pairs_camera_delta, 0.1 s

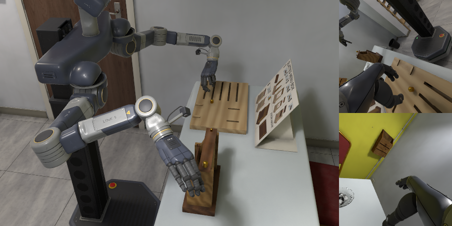R 53 191 950, 24 94 23, 45 10 -89, 96, tips 15 -12 123, 21 106 124, 4 106 125, -13 107 122, -28 104 102. L 216 -138 1838, 27 87 41, 59 -48 65, 44, tips 15 -17 124, 24 -77 126, 6 -76 125, -10 -40 66, -21 -39 59. Base. Camera 1084, -3 -81 -58

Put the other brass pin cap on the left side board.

R: position x=+0 y=+0 z=+0 thumb thumb_x=+0 thumb_y=+0 thumb_z=+0 ring ring_x=+0 ring_y=+0 ring_z=+0 little little_x=+0 little_y=+0 little_z=+0 | L: position x=+2 y=+19 z=+19 rotation rx=+1.2 ry=-1.2 rz=+1.6 grip=+1 thumb thumb_x=+0 thumb_y=+0 thumb_z=+0 index index_x=+0 index_y=+0 index_z=+0 ring ring_x=+0 ring_y=+0 ring_z=+0 little little_x=+1 little_y=+0 little_z=-1 | base forward=+0 left=+0 turn_left=+0.0
